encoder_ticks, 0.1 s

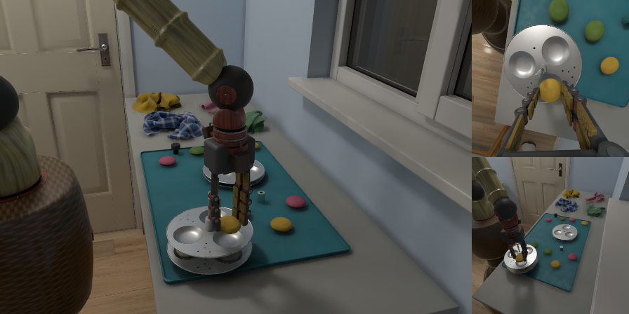R joints 39 -6 62 77 0 48 45, 438 -323 128, 0 0 -100, 99 11 0, 46. Torso joints 187. Base. Camera 94 -964 617, 44 79 -43, 88 -48 3
2487,1975,2749,2924,2050,2589,2561,46,187,0,0,2048

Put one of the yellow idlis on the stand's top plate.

2488,1988,2755,2920,2050,2574,2565,46,187,0,0,2048
